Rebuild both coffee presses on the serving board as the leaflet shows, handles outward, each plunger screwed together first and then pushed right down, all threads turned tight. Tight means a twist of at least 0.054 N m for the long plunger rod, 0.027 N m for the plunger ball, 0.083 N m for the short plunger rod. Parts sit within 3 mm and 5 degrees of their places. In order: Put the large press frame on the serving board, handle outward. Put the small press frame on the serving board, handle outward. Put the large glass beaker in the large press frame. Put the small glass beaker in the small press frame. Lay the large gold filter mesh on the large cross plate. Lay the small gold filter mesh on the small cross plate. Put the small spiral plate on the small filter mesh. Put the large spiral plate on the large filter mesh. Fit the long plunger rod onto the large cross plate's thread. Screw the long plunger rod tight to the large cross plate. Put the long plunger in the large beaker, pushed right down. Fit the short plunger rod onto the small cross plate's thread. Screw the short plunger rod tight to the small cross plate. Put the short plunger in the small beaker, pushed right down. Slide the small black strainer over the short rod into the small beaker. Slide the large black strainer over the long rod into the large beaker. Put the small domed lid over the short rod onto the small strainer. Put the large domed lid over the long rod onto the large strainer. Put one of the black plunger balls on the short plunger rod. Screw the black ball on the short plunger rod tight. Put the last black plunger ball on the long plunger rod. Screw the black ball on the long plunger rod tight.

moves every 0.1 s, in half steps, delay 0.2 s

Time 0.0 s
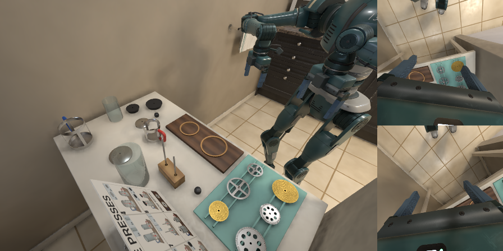C543 R580605444500600500529500404110e584558518 L606589369500600499528499404110e652550312

hold
R495492507500510500500
R487480518500524500500
R476464531500548500500
R468450542500574500500
R465442548500590500500
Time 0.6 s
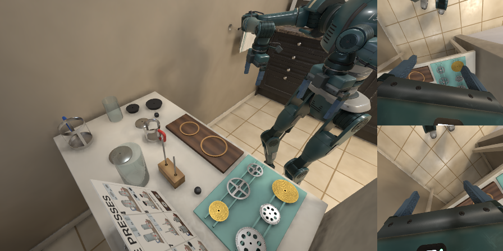C543 R579602446500600500517500401110e584557520 L606589369500600499528499404110e652550312

R463442549500596500500
R463444549500594500500
R463442549500594500500e513456529
R466448543500580500500e512452527
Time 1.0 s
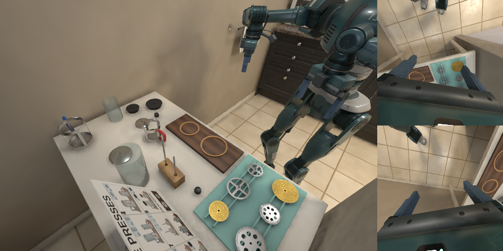C543 R571590456500600500453500412110e587552527 L606589369500600499528499404110e652550312

R473460535500556500500
R484478522500530500500
R493488508500512500500
hold
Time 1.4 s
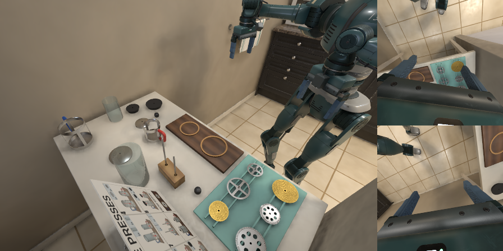C543 R564580464500600500416500446110e590544533 L606589369500600499528499404110e652550312

hold
hold
R500506500e499504498 L500506500e500506500
R500520500e500518500 L500518500e500520500
R500536500e500534500 L500536500e500534500
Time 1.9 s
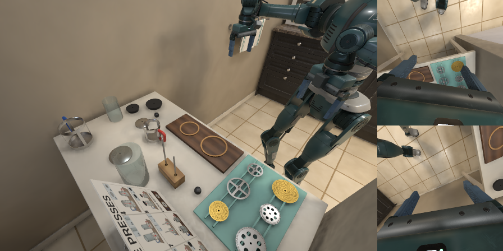C543 R564579465500600500414500448110e590544533 L606589369500600499528499404110e652550312

R500548500e500546500 L500548500e500544500
R500554500e500550500 L500554500e502550499
R500554500e500548500 L500552500e502550499
R500548500e500546500 L500548500e500548500
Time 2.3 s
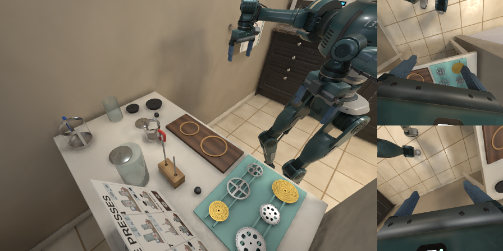C543 R564587465500600500414500448110e590550533 L606596369500600499528499404110e652557312

R500536500e499542498 L500538500e498542501
R500522500e498532496 L500522500e498530501
hold
hold
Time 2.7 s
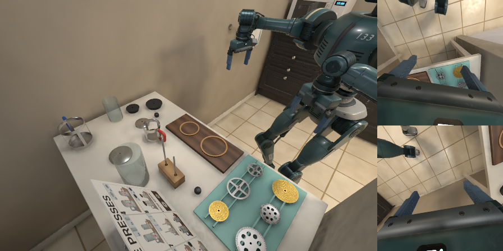C543 R564597465500600500414500448110e590560533 L606606368500600499528499404110e653567312

hold
hold
hold
B500499501
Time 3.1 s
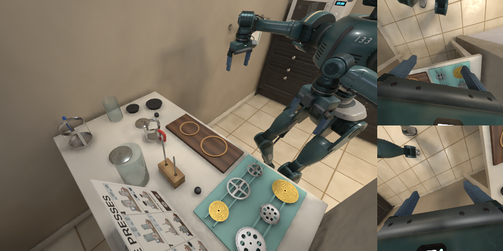C543 R564598465500600500414500448110e590562533 L606607369500600499528499404110e652568312

R500500500 B502497504
B504495508
B506492512
B507488517
B509485521
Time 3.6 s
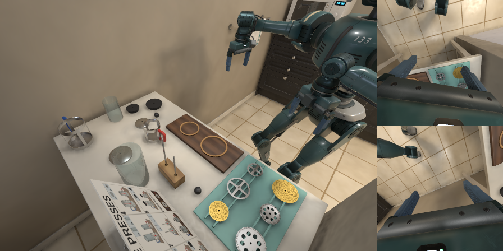C543 R563598464500600500415500447110e588562533 L606607368500600499529499404110e653568313

B511482525
B513480529
B514478533
B516475536
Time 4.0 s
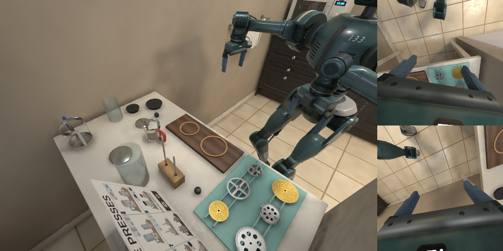C543 R556598462500600500418500442110e577562532 L605607369500600499534499406110e655568316

B518473539
B519471542
B520469545
B522467548
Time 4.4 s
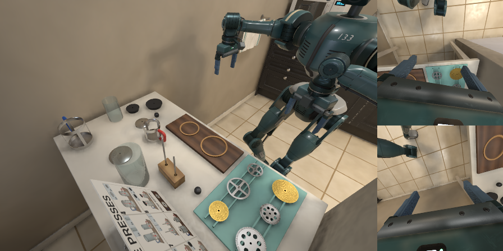C543 R545598456500600500425500434110e558562528 L604607369500600499544499410110e659568321

B523466550
B524464552
B525463554
B525463556
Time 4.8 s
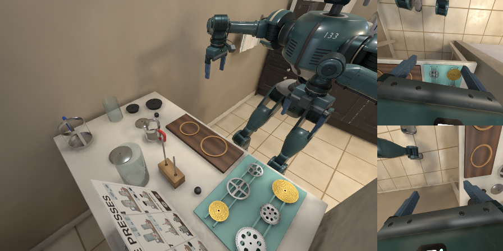C543 R531598447500600500435500424110e534562520 L601607369500600499556499417110e663568330

B526462557
B526461557
B526461557
B526461557
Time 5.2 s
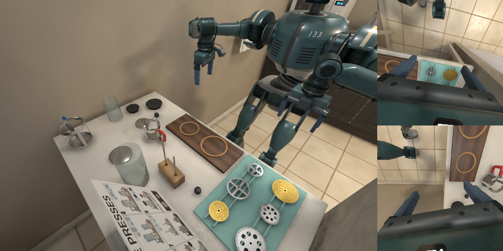C543 R517598434500600500448500414110e508562506 L599607368501600499569499428110e666568340

B527461557
B526462556
B525462555
B525463555
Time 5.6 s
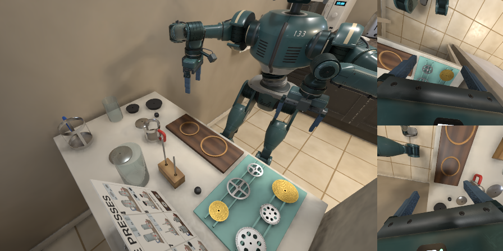C543 R504598418500600500464500407110e483562488 L596607367501600500580499440110e667568350

B524464553
B523465551
B522467549
B521468546
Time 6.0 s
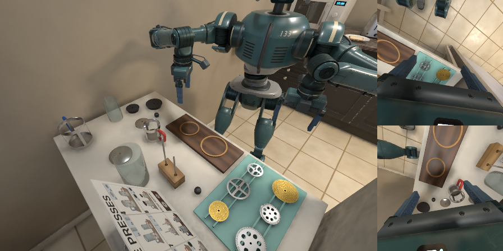C543 R495598401500600500479500402110e463562466 L594607366501600500589499454110e667568361

B520470544
B518472540
B517475537
B515477534
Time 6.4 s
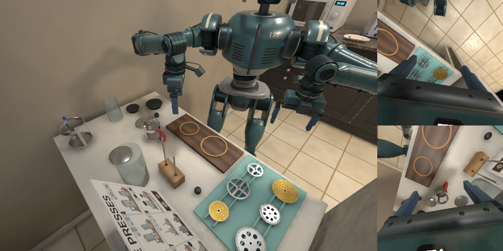C543 R489598385500600500493500400110e449562446 L592607364501600500594499467110e665568370

B514479531
B512482526
B510484522
B508487518
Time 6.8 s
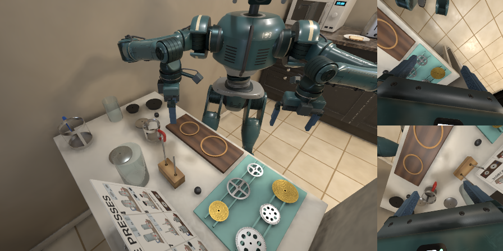C543 R487598373500600500503500400110e440562429 L591607363501600500597499477110e663568376

B506490514
B504494510
B502496506
hold
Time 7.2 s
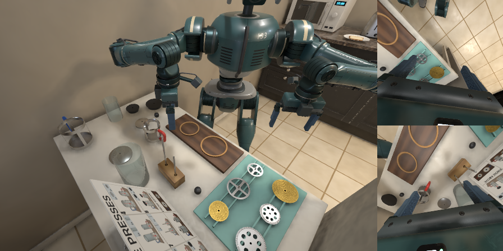C543 R486598367500600500509500400110e436562420 L591607362501600500598499483110e662568379

hold
hold
hold
R466502518500506500500
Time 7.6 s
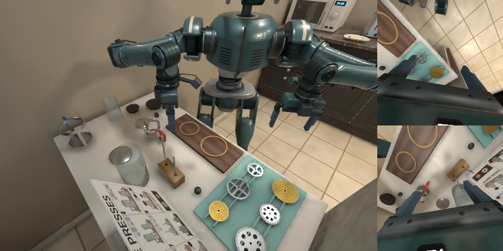C543 R486598366500600500510500401110e435562418 L591607362501600500599499484110e661568380

R428504536500516500500
R399508536500526500500
R385512527500532500500
R375512521500538500500
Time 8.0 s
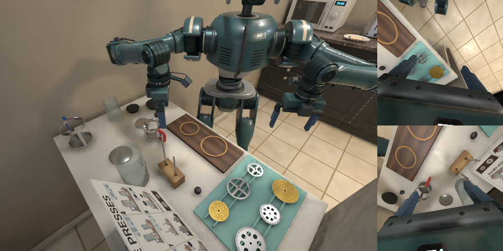C543 R476598370500600500502500400110e431562425 L591607362501600500599499484110e661568380

R370514524501542502500
R370514524501544502500
R371516521500546500500
R371516521500550500500
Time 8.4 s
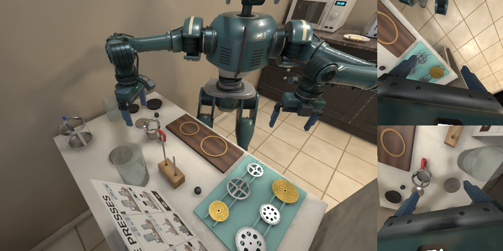C543 R450601375500600500474500403110e425563443 L591607362501600500599499484110e661568380

R372516523501550502500
R372518523501550502500
R372520523501550502500
R372522523500548500500
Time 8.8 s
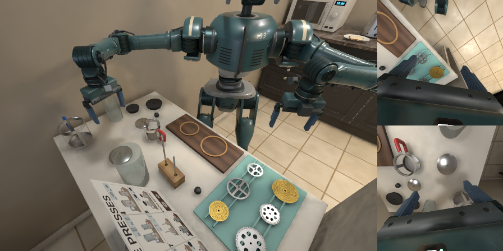C543 R422605380501600500441501419110e424563453 L591607362501600500599499484110e661568380

R373522522498546501500
R375526521499544503500
R379530519501540502500e503500458
R389534516501534502500
